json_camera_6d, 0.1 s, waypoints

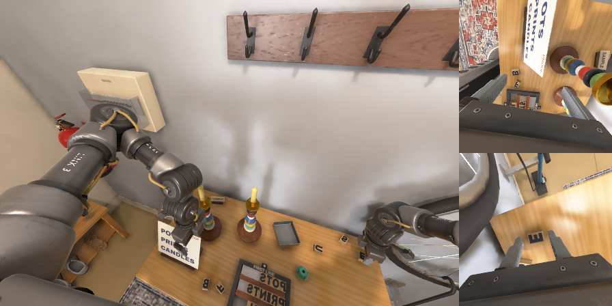R 584 435 671, 19 80 57, -45 59 -67, 52. L -127 301 567, 3 75 66, 44 -60 67, 110. Base. Camera 827, -2 -75 -66
{"right": {"position": [0.584, 0.435, 0.671], "rotation": [0.871, 0.131, -0.474, -0.452, 0.591, -0.668], "gripper": 0.052}, "left": {"position": [-0.127, 0.301, 0.567], "rotation": [-0.899, -0.268, 0.346, 0.437, -0.598, 0.671], "gripper": 0.110}, "base": [0.000, 0.000, 0.000]}

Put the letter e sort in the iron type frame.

{"right": {"position": [0.585, 0.446, 0.680], "rotation": [0.871, 0.124, -0.475, -0.450, 0.588, -0.672], "gripper": 0.052}, "left": {"position": [-0.126, 0.301, 0.566], "rotation": [-0.899, -0.268, 0.347, 0.437, -0.598, 0.672], "gripper": 0.110}, "base": [0.000, 0.000, -0.001]}
